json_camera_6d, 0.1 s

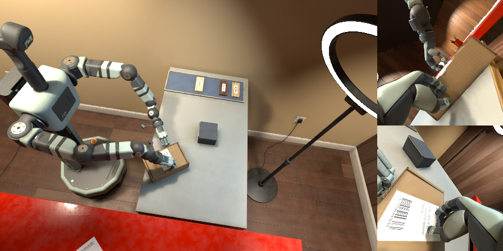R -114 215 1293, -6 50 86, 100 5 4, 27, tips 13 20 104, 18 59 105, 4 59 105, -10 60 102. L -148 120 1396, 20 87 45, -41 -34 85, 14, tips 12 -26 104, 18 -53 105, 4 -53 105, -10 -53 102. Base. Camera 2179, 7 -50 -86
{"right": {"position": [-0.114, 0.215, 1.293], "rotation": [0.021, -0.863, 0.505, 0.998, 0.049, 0.042], "gripper": 0.027, "thumb": [0.013, 0.020, 0.104], "index": [0.018, 0.059, 0.105], "middle": [0.004, 0.059, 0.105], "ring": [-0.010, 0.060, 0.102]}, "left": {"position": [-0.148, 0.120, 1.396], "rotation": [-0.891, 0.355, -0.283, -0.406, -0.345, 0.846], "gripper": 0.014, "thumb": [0.012, -0.026, 0.104], "index": [0.018, -0.053, 0.105], "middle": [0.004, -0.053, 0.105], "ring": [-0.010, -0.053, 0.102]}, "base": [0.000, 0.000, 0.000]}

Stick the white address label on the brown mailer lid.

{"right": {"position": [-0.115, 0.218, 1.297], "rotation": [0.021, -0.862, 0.506, 0.998, 0.052, 0.047], "gripper": 0.030, "thumb": [0.013, 0.019, 0.104], "index": [0.018, 0.061, 0.105], "middle": [0.004, 0.060, 0.105], "ring": [-0.010, 0.061, 0.102]}, "left": {"position": [-0.147, 0.120, 1.396], "rotation": [-0.891, 0.355, -0.283, -0.407, -0.345, 0.846], "gripper": 0.014, "thumb": [0.012, -0.026, 0.104], "index": [0.018, -0.053, 0.105], "middle": [0.003, -0.053, 0.105], "ring": [-0.010, -0.053, 0.102]}, "base": [0.000, 0.000, 0.000]}
